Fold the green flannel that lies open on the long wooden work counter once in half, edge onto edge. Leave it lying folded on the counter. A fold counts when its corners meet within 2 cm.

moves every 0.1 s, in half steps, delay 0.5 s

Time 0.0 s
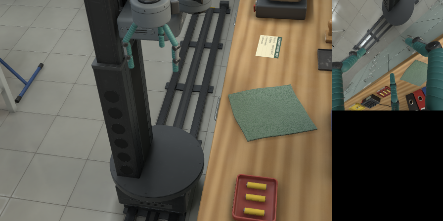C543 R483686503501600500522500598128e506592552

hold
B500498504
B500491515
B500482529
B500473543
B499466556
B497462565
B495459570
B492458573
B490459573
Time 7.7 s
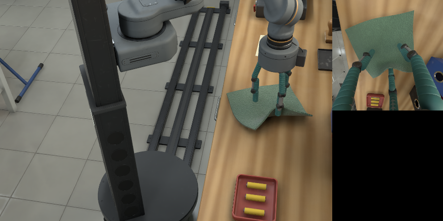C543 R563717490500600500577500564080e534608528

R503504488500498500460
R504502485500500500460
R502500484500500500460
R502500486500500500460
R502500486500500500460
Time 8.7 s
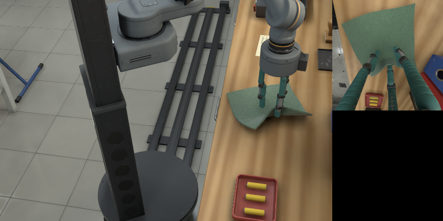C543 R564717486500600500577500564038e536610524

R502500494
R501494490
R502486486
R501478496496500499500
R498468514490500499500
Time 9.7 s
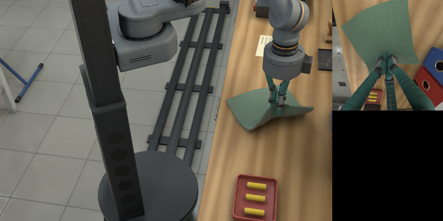C543 R565713481501600497577501564005e535608524

R484514552468510498500
R487530550468510498500
R486538544467510500500
R489540534467508500500
R491538525467506500500
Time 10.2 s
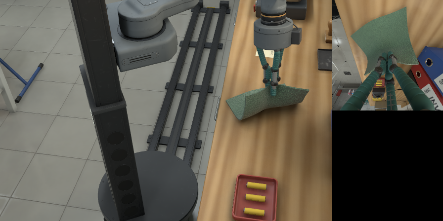C543 R562706491503597474580513558005e528601543

R496530514468504498500
R498522506471504499500
R499512502482502499500
hold
hold
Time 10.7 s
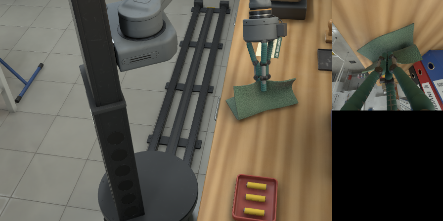C543 R558714502502585447585527545005e524607561

hold
hold
hold
hold
R500496500498500501540
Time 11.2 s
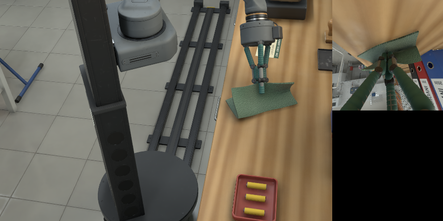C543 R557718503501574433586533539005e524616567

R501490504498500501540
R500480515500500500540
R497470528502500501540
R492452537510500501540
R491434541520502501540
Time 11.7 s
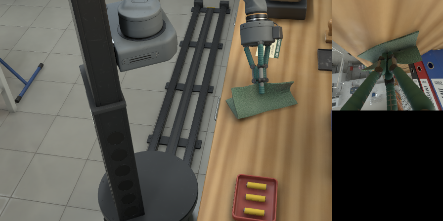C543 R557718503501575433586533539006e524616567

R494416531527502501540
R495408517531500500540
R498404499533500500540
R502408486532502502540
R505422481531502502540
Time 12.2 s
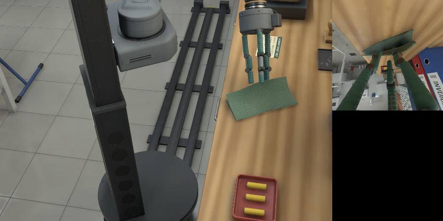C543 R556709510501577437586532540042e521610571

R506440479525500500540
R502466486515500500536
hold
hold
R500500500500500500500
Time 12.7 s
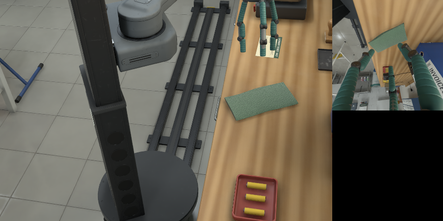C543 R556683512500593463586519547091e511594570

R501500498
hold
hold
hold
hold
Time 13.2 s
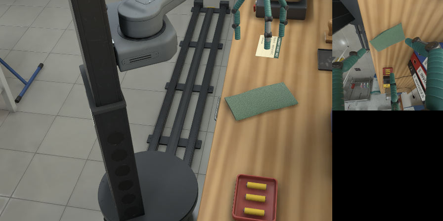C543 R556679510500595469586516549127e512594568

hold
hold
hold
hold
hold
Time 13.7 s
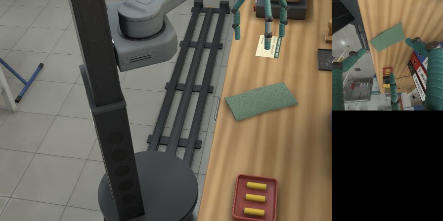C543 R556679510500595469586515549127e512594568

hold
hold
hold
hold
hold
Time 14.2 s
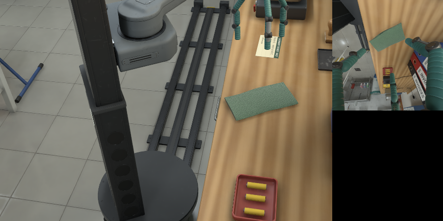C543 R556679510500595469586515549127e512594568

done
